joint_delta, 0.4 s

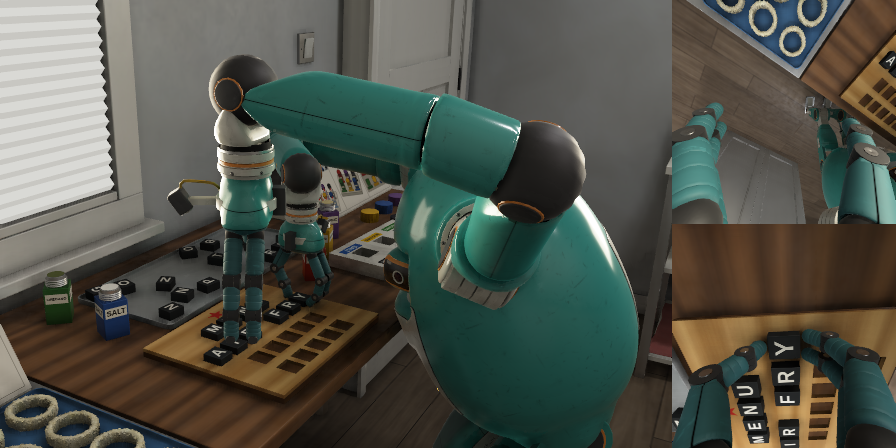R joints 105 60 -69 138 93 -89 -48, 327 -101 35, 0 1 -100, -87 50 0, 39, tips 0 -28 145, 12 28 146, -12 27 146. L joints 46 129 -2 105 -50 97 -67, 372 403 258, 0 0 -100, 0 -100 0, 126, tips 0 75 145, 12 -74 147, -12 -74 147. Torso joints 394. Base. Camera 293 1153 606, -2 -95 -32, -100 2 2

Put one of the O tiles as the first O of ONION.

R529511507497535499495502t500499500i500501500m500500500 L502501500499501501500500 T499 B500500500
